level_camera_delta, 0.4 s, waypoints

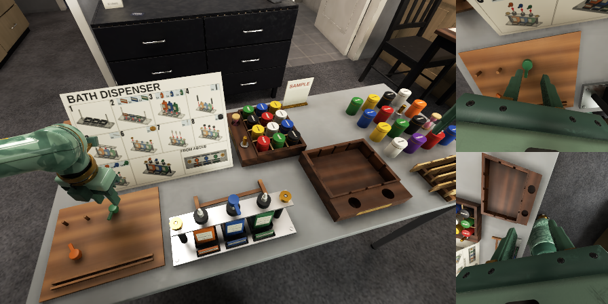R 423 282 264, -1 100 1, 71 1 -71, 59. L -313 507 253, 0 100 -1, 99 0 -12, 34. Base. Head 0 51. Camera 592, 0 78 63, 100 0 0

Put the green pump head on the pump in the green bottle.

R500500500 L489538502501492500500 B500500500
